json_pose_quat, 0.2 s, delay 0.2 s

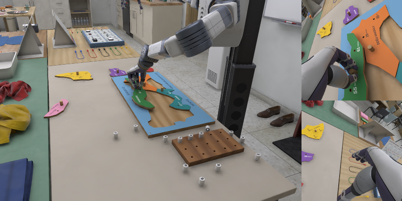R 500 -361 368, 0 0 -100, 100 0 0, 96, tips 15 -12 123, 21 106 124, 4 106 125, -13 107 122, -28 104 102. L 448 158 47, 2 2 -100, -62 78 0, 4, tips 15 -37 124, 24 -58 125, 6 -56 125, -10 -43 56, -22 -42 51. Base. Camera 410 1294 549, -2 -89 -46, -100 2 1
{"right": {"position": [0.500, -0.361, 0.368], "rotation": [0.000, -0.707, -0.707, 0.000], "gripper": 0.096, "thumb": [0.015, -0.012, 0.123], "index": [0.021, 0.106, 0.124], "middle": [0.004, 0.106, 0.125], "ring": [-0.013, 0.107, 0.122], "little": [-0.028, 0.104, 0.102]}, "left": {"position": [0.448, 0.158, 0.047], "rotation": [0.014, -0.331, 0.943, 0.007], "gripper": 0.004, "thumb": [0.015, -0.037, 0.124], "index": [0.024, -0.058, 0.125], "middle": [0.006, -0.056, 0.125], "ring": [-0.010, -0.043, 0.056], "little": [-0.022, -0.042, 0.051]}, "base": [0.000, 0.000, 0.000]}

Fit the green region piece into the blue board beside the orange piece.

{"left": {"position": [0.448, 0.158, 0.042], "rotation": [0.020, -0.356, 0.934, 0.010], "gripper": 0.000, "thumb": [0.017, -0.048, 0.120], "index": [0.022, -0.050, 0.122], "middle": [0.006, -0.052, 0.123], "little": [-0.022, -0.042, 0.050]}}
